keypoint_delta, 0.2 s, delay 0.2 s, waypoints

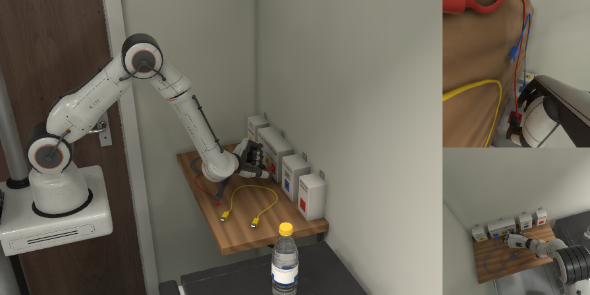R 129 899 1491, 85 46 27, -30 0 95, 10, tips 25 44 156, 25 89 156, 9 62 100, -14 57 89, -30 56 82. Base. Camera 936, -2 47 88, 100 4 0

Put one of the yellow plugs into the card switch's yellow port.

R480473495502498494500498503t499498499i500501500m500500504r500500504l500500503 B501500500
